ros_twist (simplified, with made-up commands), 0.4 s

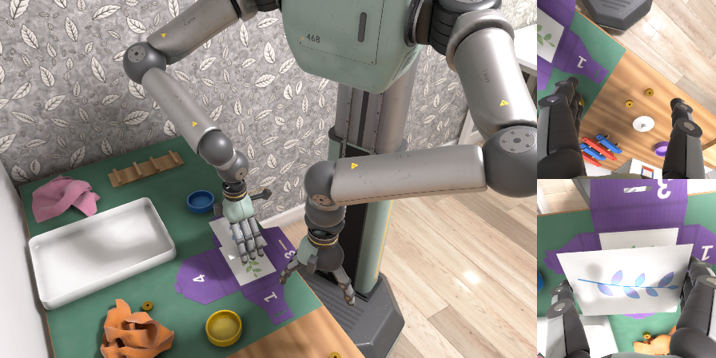R 367 -119 840, 0 0 -100, 42 91 0, 126, tips 0 -85 139, 23 84 140, 0 84 141, -23 84 141. L 431 167 918, 1 -1 -100, -13 99 -1, 126, tips 0 76 145, 23 -74 147, 0 -74 147, -23 -74 147. Base. Camera 951 448 1705, -60 -48 -64, -60 80 -2

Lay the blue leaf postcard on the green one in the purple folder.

right_twist: {linear: {x: 0.002, y: 0.060, z: -0.034}, angular: {x: 0.00, y: 0.00, z: 0.00}}
right_gripper: {position: 0.126}
right_thumb: {thumb_x: 0.000, thumb_y: 0.000, thumb_z: 0.000}
right_index: {index_x: 0.000, index_y: 0.000, index_z: 0.000}
right_middle: {middle_x: 0.000, middle_y: 0.000, middle_z: 0.000}
right_ring: {ring_x: 0.000, ring_y: 0.000, ring_z: 0.000}
left_twist: {linear: {x: 0.000, y: 0.001, z: 0.000}, angular: {x: 0.00, y: 0.00, z: 0.00}}
left_gripper: {position: 0.126}
left_thumb: {thumb_x: 0.000, thumb_y: 0.000, thumb_z: 0.000}
left_index: {index_x: 0.000, index_y: 0.000, index_z: 0.000}
left_middle: {middle_x: 0.000, middle_y: 0.000, middle_z: 0.000}
left_ring: {ring_x: 0.000, ring_y: 0.000, ring_z: 0.000}
cmd_vel: {linear: {x: 0.000, y: 0.000}, angular: {z: 0.000}}
